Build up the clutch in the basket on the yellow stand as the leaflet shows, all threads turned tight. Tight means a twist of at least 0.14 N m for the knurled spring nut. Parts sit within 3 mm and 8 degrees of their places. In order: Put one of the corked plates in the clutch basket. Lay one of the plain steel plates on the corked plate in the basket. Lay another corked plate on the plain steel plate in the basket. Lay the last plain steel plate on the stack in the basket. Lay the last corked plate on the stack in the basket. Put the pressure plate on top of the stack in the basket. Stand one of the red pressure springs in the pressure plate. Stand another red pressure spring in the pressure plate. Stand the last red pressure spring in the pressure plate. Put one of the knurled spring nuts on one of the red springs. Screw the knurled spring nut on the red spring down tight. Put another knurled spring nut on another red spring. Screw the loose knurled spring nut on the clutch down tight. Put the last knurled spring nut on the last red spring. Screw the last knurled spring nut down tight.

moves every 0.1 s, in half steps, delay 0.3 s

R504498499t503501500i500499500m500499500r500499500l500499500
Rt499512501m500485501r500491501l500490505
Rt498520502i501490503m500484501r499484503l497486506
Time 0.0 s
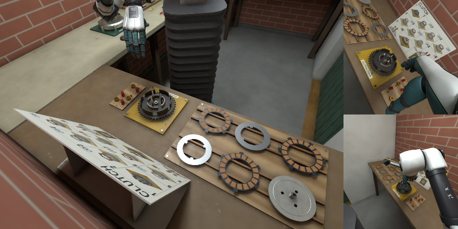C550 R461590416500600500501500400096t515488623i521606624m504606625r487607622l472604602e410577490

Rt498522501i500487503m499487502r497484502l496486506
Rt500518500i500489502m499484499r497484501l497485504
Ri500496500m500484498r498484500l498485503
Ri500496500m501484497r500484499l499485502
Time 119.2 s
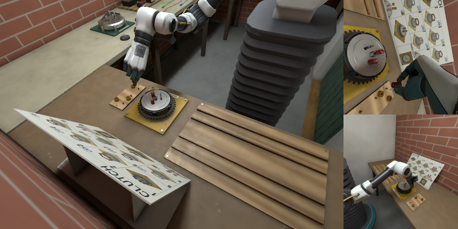C550 R457609388457590501497500400001t515535625i516558626m506544568r490541560l478540554e521591471

R572506466
R550512479
R525510490
hold
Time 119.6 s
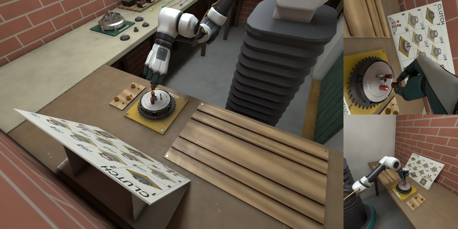C550 R475609380457590501497500400001t515535625i516558626m506544568r490541560l478540554e536600460

R502498500500500498500
hold
hold
hold
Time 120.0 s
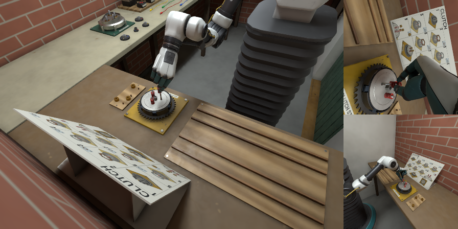C550 R478611379458591501498500400001t515535625i516558626m506544568r490541560l478540554e539602458

hold
R502506500501500504500
R502518500501500506500
R502528500
R502530500
R502530500
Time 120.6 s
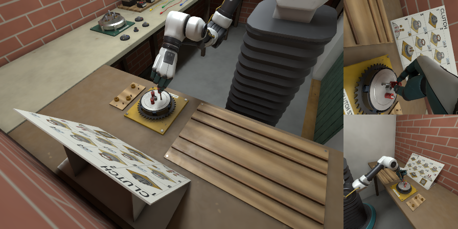C550 R478612379457590501497500400001t515535625i516558626m506544568r490541560l478540554e541603458

R502528500
R502518502t500497501i500502501m500499507r500499506l501499505
R500494500500500500500t501502500i500498500m500499505r500499505l501499504
Ri500497499m500500501r500500501l500500501
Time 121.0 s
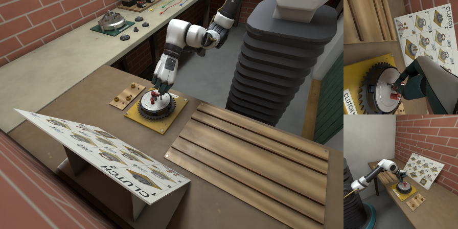C550 R478618378456590501498500400000t515540623i517552625m506544568r490541560l478540554e543604459

Ri501495498m500500497l500501498
Rt499504499m500500497r500500497
Rm500500497r500501498l500501498
Rr500501498
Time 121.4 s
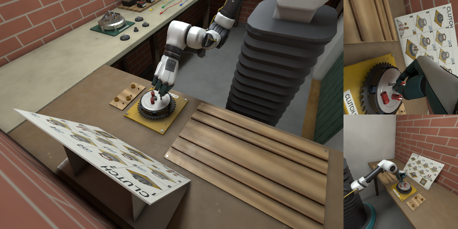C550 R478618378456590501498500400000t517538624i516553625m506543571r490540563l479539557e543604459

hold
R500490500t499503499i500498499
R498476502501502504500t500501500i500499500m500500501r500500501
R497464508501508508500t500498500i500502500l500500501
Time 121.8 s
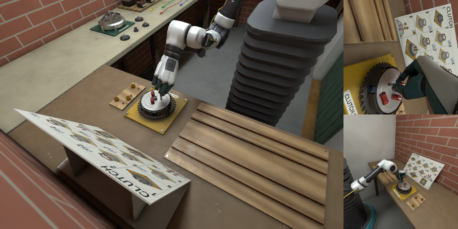C550 R478618378456590501498500400000t517539624i517552625m506543568r490541560l478540555e543604459

R494464517502514516500t500494500i499506500r500499501
R493472523503520522500t500490500i499511500m500500503r500500502l500499502
R490482528504522528500t499492500m500499503r500500502l501499503
R488490530504524530500i499507500m500499503r500500502l501499503
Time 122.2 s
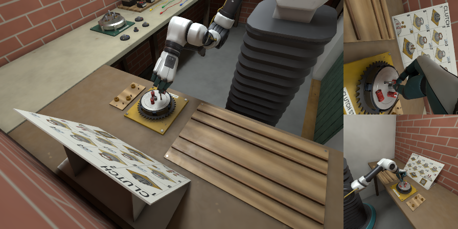C550 R477613380452587504493500400000t516537624i517554625m506543569r490541561l478540556e544604458

R486494530506524529500i499503500m500500502r500500502
R486494530506524529500t499499500m500501502r500500502
R488496528504524528500l500500501
R488496528504522526500r500499501
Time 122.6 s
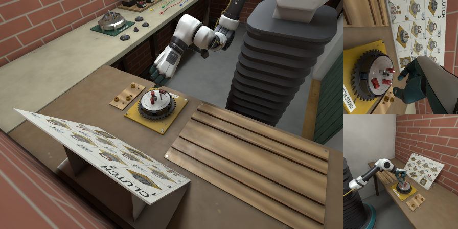C550 R473611387437576515477500403009t516530624i516564625m507543572r490541564l479539559e552607458

R491496521503518522500r500499501
R494496515504512516500
R499496506501506510500
R500498502
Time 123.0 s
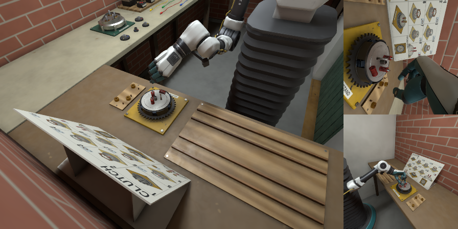C550 R470610392428564527463497407010t515529624i515564625m507544574r490540566l479539560e558608458

hold
hold
hold
hold
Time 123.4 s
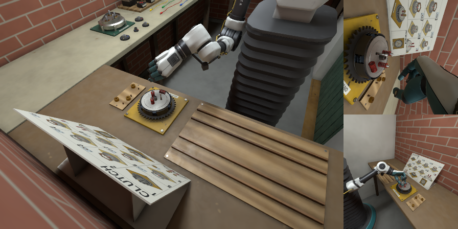C550 R470610393426561529461496408010t515529624i515564625m507544574r490540566l479539560e559608459

B500502500
B500511500
B500524500
B500533500
B500530500
B500517500
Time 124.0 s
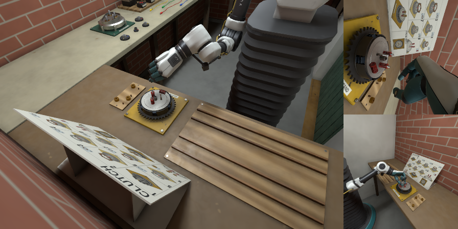C550 R472610392427562529461496408010t515529624i515564625m507544574r490540566l479539560e563608456

hold
hold
R485504510
hold
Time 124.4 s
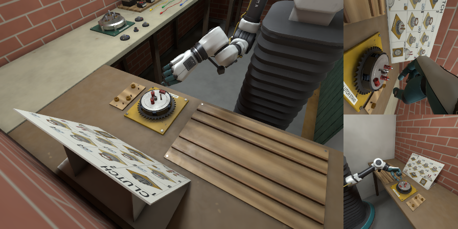C550 R483609385426560529461496408010t515529624i515564625m507544574r490540566l479539560e570608452

hold
hold
hold
hold
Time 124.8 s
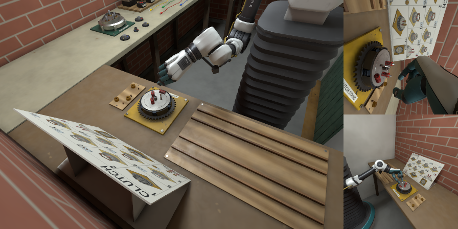C550 R480610388427561529461496408010t515529624i515564625m507544574r490540566l479539560e570608452

hold
hold
R502512500
R504528497500502500500
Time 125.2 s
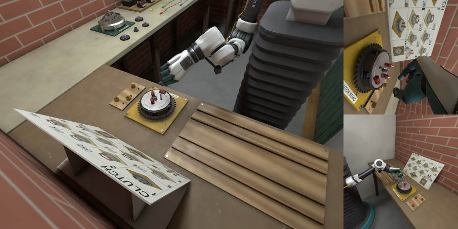C550 R480610387426561529461496408010t515529624i515564625m507544574r490540566l479539560e569608452

R504548499
R502554500500502500500
R500546500
R502532500
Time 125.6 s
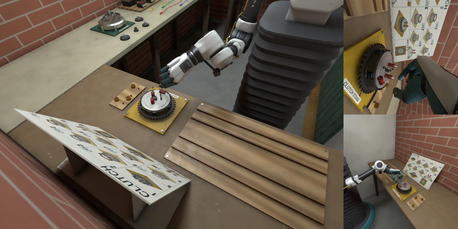C550 R480615387427561530460496409010t515529624i515564625m507544574r490540566l479539560e571609453

R502522500
R502516500
R502508498
hold
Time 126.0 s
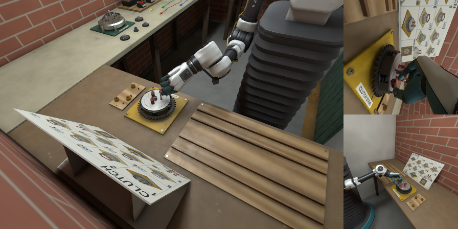C550 R480623387427561530459496409010t515529624i515564625m507544574r490540566l479539560e572609455

hold
R502496500
hold
Rt500504500i500497500
R500496502500498500500
Rt500504500
Rt500504500i500497500
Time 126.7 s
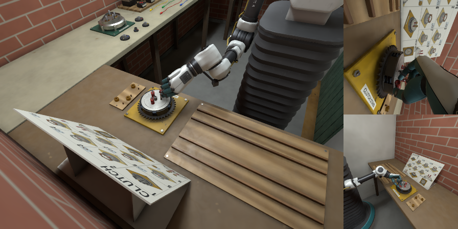C550 R480625387427561530459496409010t515529624i515564625m507544574r490540566l479539560e572609455

Rt500504500i500497500
Rt500504500i500497500
Rt500502499i500498499
Rt501504499i501496499m500500498r500501498l500500498
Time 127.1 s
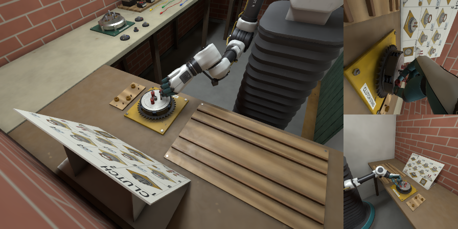C550 R480625387427561529460496408004t515534624i515561625m507544574r490540566l479539560e572609456

Rm500500497r500500497
Rt501505499i501495499m500500497l501500497
Rm500500497r500500497
Rm500500497l501501498
